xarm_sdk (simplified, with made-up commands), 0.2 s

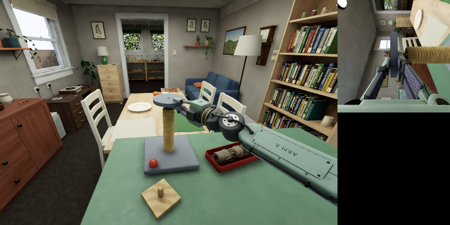R 783 90 311, 65 76 -1, -1 0 -100, 16. Base. Camera 246 18 519, 89 18 -42, 20 -98 0
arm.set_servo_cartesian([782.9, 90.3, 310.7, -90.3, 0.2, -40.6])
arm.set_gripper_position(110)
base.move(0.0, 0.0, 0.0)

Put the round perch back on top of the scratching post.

arm.set_servo_cartesian([782.9, 90.3, 304.7, -90.1, 0.1, -40.5])
arm.set_gripper_position(0)
base.move(-0.1, -0.1, 0.0)
